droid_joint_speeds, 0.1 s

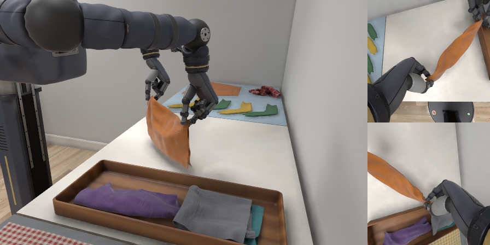R joints 90 23 -93 81 86 -82 12, 551 -83 157, -33 -40 -86, 61 61 -51, 0, tips 16 41 123, 16 56 124, 7 45 62, -10 43 56, -22 42 51. L joints 88 49 -94 136 70 -80 118, 370 99 157, -31 -38 -87, -84 -33 44, 0, tips 15 -41 123, 17 -55 124, 7 -45 62, -10 -43 56, -22 -41 51. Torso joints 656. Base. Camera 725 -741 401, -25 91 -34, 96 28 4

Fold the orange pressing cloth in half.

[-0.09, -0.11, -0.03, -0.17, -0.04, 0.04, -0.06, 1.00, 0.000, 0.000, 0.000, 0.000, 0.000, 0.000, 0.000, 0.000, 0.000, 0.000, 0.000, 0.000, 0.000, 0.000, 0.000, -0.11, 0.03, -0.07, -0.13, -0.07, 0.04, -0.03, 1.00, 0.000, 0.000, 0.000, 0.000, 0.000, 0.000, 0.000, 0.000, 0.000, 0.000, 0.000, 0.000, 0.000, 0.000, 0.000, 0.000, 0.000, 0.000, 0.00]
